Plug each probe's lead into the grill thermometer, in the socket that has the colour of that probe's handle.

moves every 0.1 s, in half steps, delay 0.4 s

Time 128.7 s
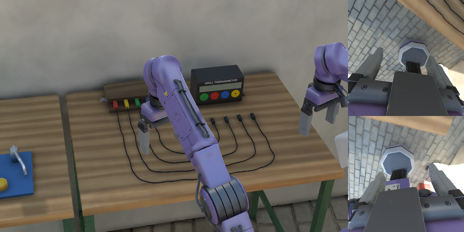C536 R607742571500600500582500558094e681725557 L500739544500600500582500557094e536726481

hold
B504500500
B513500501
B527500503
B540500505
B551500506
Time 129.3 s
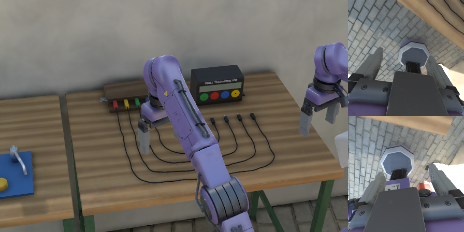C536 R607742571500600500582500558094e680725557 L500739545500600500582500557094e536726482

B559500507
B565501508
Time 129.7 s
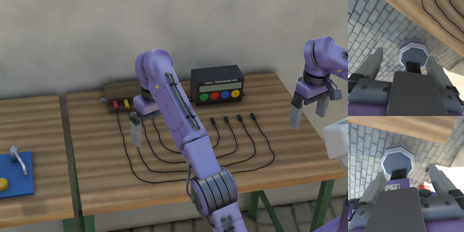C536 R598742583500600500581500559094e671725570 L491739555500600500581500558094e527726493

B561500504
B554500506
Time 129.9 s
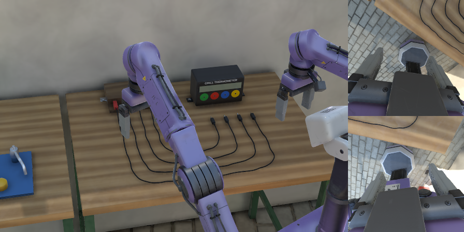C536 R589742593500600500580500560094e662725581 L482739565500600500581500559094e519726502

B544500506
B532500504
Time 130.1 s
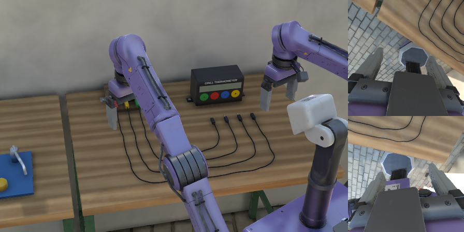C536 R579742604500600500580500560094e653725593 L473739575500600500580500560094e511726512

B518500503
hold
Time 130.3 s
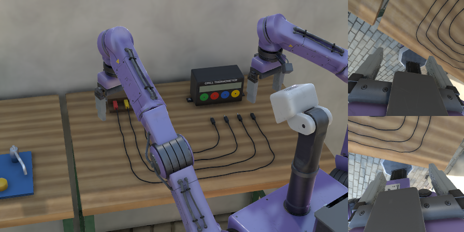C536 R571742614500600500579500561094e645725603 L465739583500600500580500561094e504726521

hold
hold
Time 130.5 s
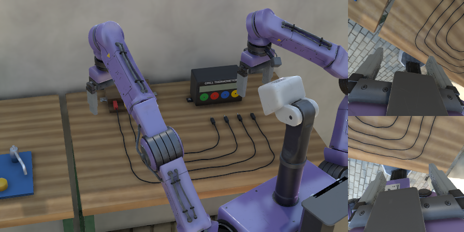C536 R566742619500600500579500561094e640725609 L460740589500600500579500561094e499726526

hold
hold
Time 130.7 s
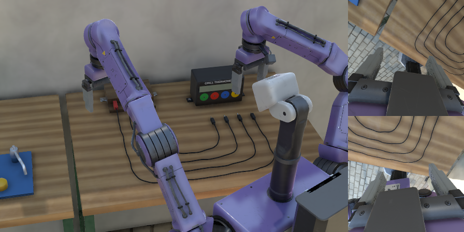C536 R565742620500600500579500562094e639725610 L459739589500600500579500561094e498726528

hold
hold
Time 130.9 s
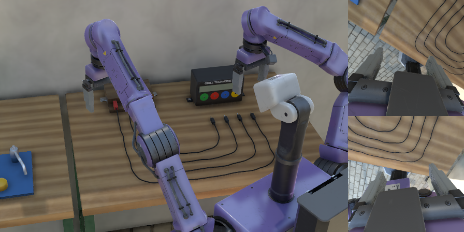C536 R565742620500600500579500562094e639725610 L460739588500600500579500561094e498726527

R490524520503508501460
R476550543506516504460
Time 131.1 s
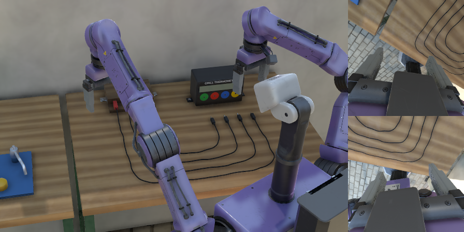C536 R565742620500600500579500562094e639725610 L459739589500600500579500561094e498726527

R462580569508522503473
R454596584509524505500e481552562
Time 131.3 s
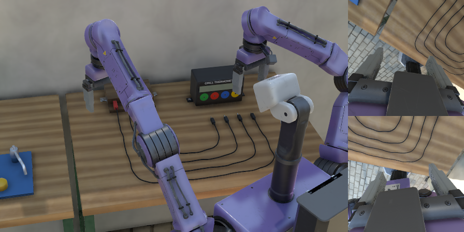C536 R565742620500600500579500561092e639725610 L459739589500600500579500561094e498726527

R450604591509524505500e477556562
R449608593510524506500e476560560
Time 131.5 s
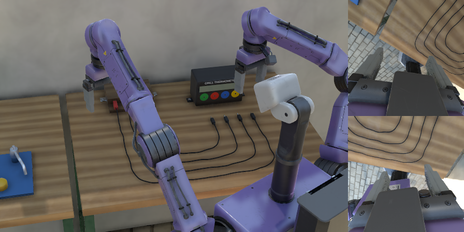C536 R564744622499600501581500559054e639727612 L459739589500600500579500561094e498726527

R450608595512524506500e472556553
R450608595512524506500e470554548
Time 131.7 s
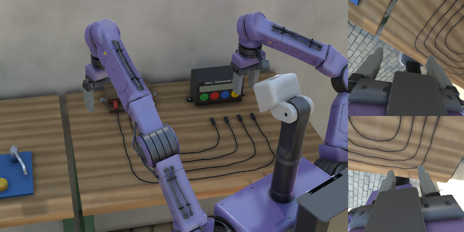C536 R560752629499600503585499553049e637730616 L459739589500600500579500561094e498726527

R450608595512524506500e467552542
R449606593512524506500e465550537
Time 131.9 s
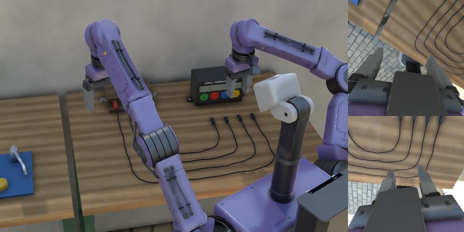C536 R556760636498600506588499547049e635735621 L459739589500600500579500561094e498726527

R454596584512526506500e466544530
R462580569510524506500
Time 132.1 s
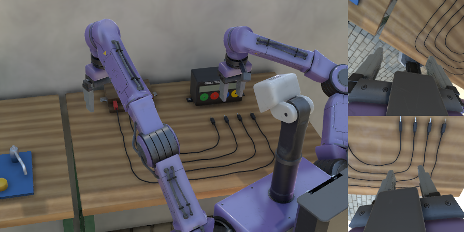C536 R551771646497599510592499540049e633739625 L459739589500600500579500561094e498726527

R475552545507518505500
hold
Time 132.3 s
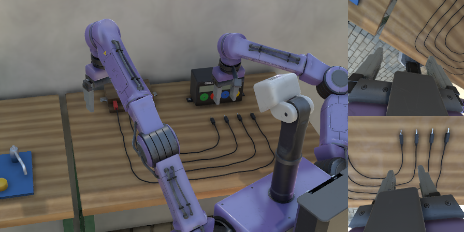C536 R548778651497599512594499535049e630743629 L459739589500600500579500561094e498726527

R495508509503504501500
hold
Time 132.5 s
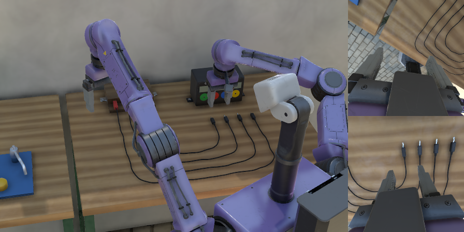C536 R544786659496599515596500527049e627746631 L459739589500600500579500561094e498726527

hold
hold
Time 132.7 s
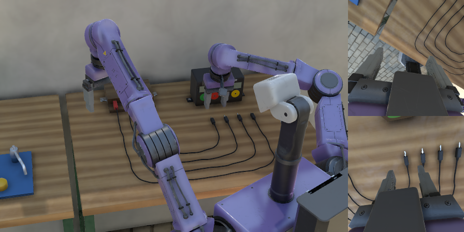C536 R543788660496599516597500525049e626748631 L459739589500600500579500561094e498726528

R503528501500500500472
R503554501
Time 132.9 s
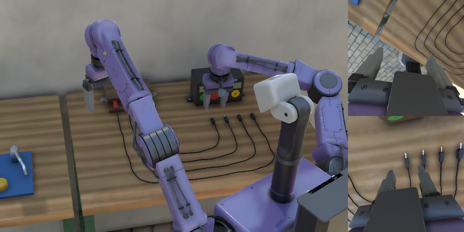C536 R543788661496598517597500524049e626748631 L459739589500600500579500561094e498726528

R503578501e512534516
R501580502e510536517
R501570502
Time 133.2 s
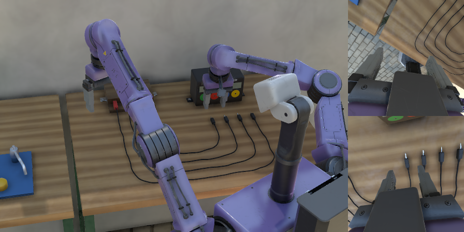C536 R543788661496598517597500524049e626748631 L459739589500600500579500561094e498726528

R501554502
R500536500
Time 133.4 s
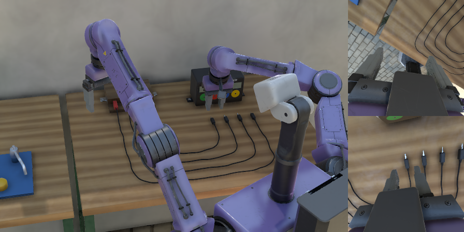C536 R544795661496598517597500524021e627750633 L459739589500600500579500561094e498726528

R500522500
hold
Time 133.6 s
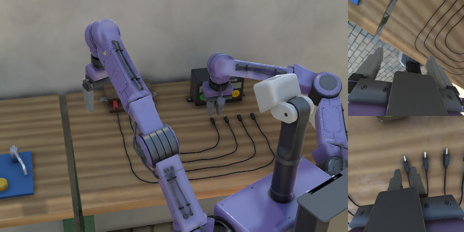C536 R544801661496598517597500524021e627753634 L459739589500600500579500561094e498726528

hold
hold
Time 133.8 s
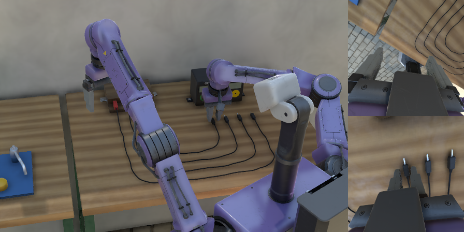C536 R544804661496598517597500524021e628754635 L459739589500600500579500561094e498726527

R500500500500500500478
hold
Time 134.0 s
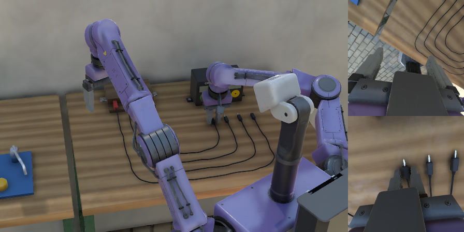C536 R544806661496598517597500524021e628755635 L459739589500600500579500561094e498726527

hold
hold
